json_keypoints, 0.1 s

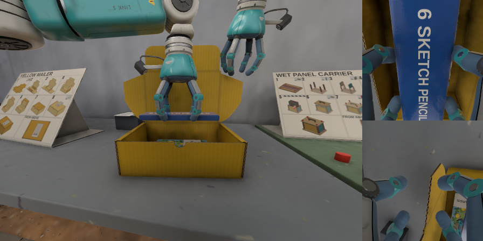R 543 -163 235, 33 -1 -94, -64 73 -23, 50, tips 0 -32 123, 31 0 123, 0 32 123, -32 0 123. L 462 3 119, 0 -1 -100, 73 68 -1, 77, tips 0 47 123, 43 0 123, 0 -44 123, -45 0 123. Base. Head 0 12. Camera 172 0 164, 98 0 -21, 0 -100 0
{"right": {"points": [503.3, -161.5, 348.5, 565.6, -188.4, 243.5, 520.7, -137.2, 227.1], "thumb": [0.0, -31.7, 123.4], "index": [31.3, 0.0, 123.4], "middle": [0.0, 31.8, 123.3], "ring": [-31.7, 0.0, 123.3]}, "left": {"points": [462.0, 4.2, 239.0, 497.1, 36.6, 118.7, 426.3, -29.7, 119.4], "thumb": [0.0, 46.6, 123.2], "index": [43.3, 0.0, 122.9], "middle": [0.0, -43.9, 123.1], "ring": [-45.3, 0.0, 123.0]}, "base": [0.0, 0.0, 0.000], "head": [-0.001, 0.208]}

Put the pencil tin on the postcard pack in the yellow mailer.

{"right": {"points": [503.4, -161.0, 348.8, 565.6, -187.8, 243.8, 520.9, -136.7, 227.4], "thumb": [0.0, -31.8, 123.4], "middle": [0.0, 31.3, 123.3], "ring": [-32.1, 0.0, 123.3]}, "left": {"points": [463.1, 1.1, 239.2, 493.3, 28.0, 118.9, 433.1, -28.2, 119.4], "thumb": [0.0, 38.8, 122.1], "index": [29.3, 1.0, 120.9], "middle": [-4.0, -26.9, 120.1], "ring": [-27.2, 1.0, 120.1]}, "base": [-0.2, 0.0, -0.001]}
